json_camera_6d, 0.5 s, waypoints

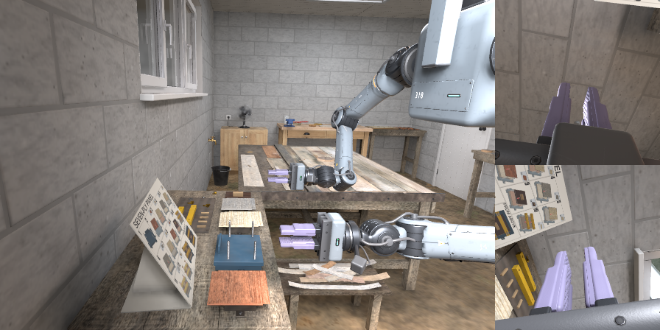R 89 41 1107, -100 -2 -4, 3 -97 -24, 18. L 83 156 646, -100 -2 -3, -2 97 24, 18. Base. Camera 597, 3 -97 -24
{"right": {"position": [0.089, 0.041, 1.107], "rotation": [0.031, 0.240, -0.970, 0.027, -0.971, -0.239], "gripper": 0.018}, "left": {"position": [0.083, 0.156, 0.646], "rotation": [-0.027, -0.238, 0.971, -0.023, 0.971, 0.238], "gripper": 0.018}, "base": [0.000, 0.000, 0.000]}

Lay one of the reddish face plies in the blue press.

{"right": {"position": [0.089, 0.041, 1.106], "rotation": [0.031, 0.239, -0.970, 0.027, -0.971, -0.238], "gripper": 0.018}, "left": {"position": [0.084, 0.156, 0.645], "rotation": [-0.027, -0.238, 0.971, -0.023, 0.971, 0.238], "gripper": 0.018}, "base": [-0.024, -0.128, 0.001]}
